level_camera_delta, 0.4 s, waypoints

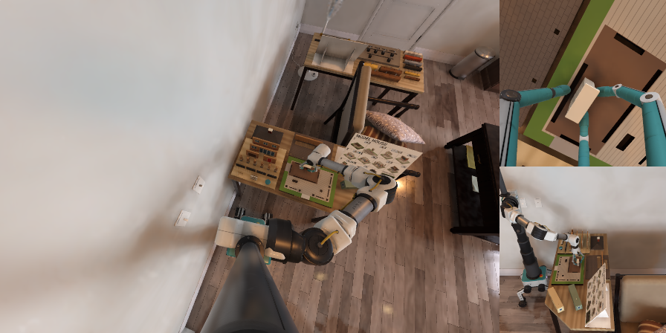R 418 1178 448, 0 100 5, -34 5 -94, 42, tips 0 -29 199, 21 15 198, -22 15 198. Base. Camera 1213, -1 93 36, 100 1 0

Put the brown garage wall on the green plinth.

R499494498500500500505t500499501i505500502m497500501
